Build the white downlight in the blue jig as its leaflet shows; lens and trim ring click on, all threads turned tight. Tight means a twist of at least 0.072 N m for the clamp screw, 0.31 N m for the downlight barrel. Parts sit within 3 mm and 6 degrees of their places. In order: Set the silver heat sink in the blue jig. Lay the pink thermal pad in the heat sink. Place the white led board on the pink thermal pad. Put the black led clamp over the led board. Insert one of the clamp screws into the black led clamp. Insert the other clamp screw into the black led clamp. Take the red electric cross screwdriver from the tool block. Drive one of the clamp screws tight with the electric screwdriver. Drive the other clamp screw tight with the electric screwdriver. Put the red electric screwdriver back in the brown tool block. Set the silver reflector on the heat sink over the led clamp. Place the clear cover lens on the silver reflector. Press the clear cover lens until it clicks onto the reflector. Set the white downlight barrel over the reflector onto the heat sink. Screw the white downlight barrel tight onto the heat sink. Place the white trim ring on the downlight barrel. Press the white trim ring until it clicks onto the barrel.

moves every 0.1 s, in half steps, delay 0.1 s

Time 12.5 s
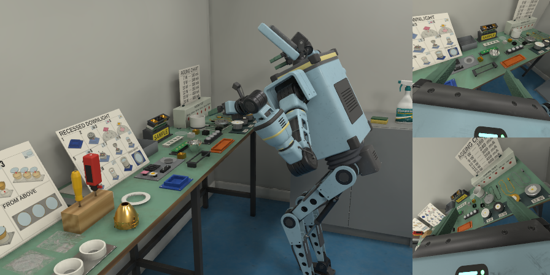C517 R595569835413546519540543581110e686605842 L508595635441538572581520555110e586637596

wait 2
R497502503498500499500
R495504507496500500500
R491506511494502500500e490508502
R488510514491502501500e484512502
R482514518489504500500e486516503
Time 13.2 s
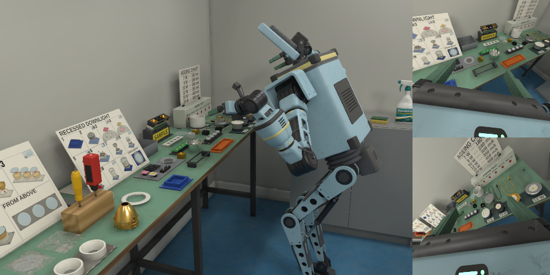C517 R593570837413546518541546579110e686605842 L508595635441538572581520555110e586637596

R478520521487504499500e480518502
R473522523486504498500e477518503
R469528524484504498500e472520504
R464532524482504497500e469520502
R456538523480504496500e464522503
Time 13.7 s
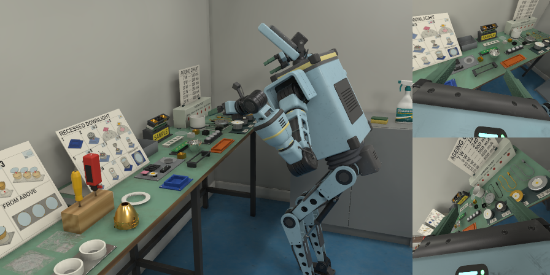C517 R586576843414550514544556570110e680610843 L508595635441538572581520555110e586637596

R450542522481504494500e460522503
R445548518482502492500e454522502
R440552514482502490500e451520503
R433558509483504489500e447518502
R429560503484502487500e444516500
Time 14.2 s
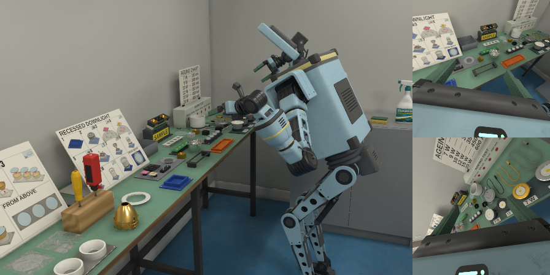C517 R572589848418557507550564558110e668615844 L508596635441538572581520555110e587637596

R428562496486502486500e442512500
R425566488487502484500e438510498
R425566482492500484500e436506497
R423566477494500482500e434500497
R425568471498500480500e433496494
